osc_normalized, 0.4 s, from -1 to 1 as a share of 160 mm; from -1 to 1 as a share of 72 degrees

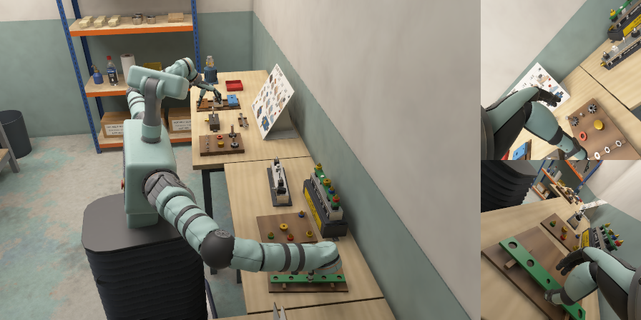R 463 -462 66, 0 1 -100, 27 96 1, 39, tips 12 13 105, 18 65 106, 3 65 105. L 351 422 265, 0 0 -100, -100 0 0, 81, tips 13 10 103, 18 -89 104, 3 -90 105. Base. Camera 57 -1152 1002, 22 80 -55, 96 -28 -1

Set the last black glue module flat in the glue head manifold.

[0.004, 0.009, -0.002, 0.000, 0.000, 0.000, 0.03, 0.000, 0.000, 0.000, 0.000, 0.000, 0.000, 0.000, 0.000, 0.000, 0.000, 0.000, 0.000, 0.000, 0.000, 0.000, -1.00, 0.000, 0.000, 0.000, 0.000, 0.000, 0.000, 0.000, 0.000, 0.000, 0.000, 0.000, 0.000]
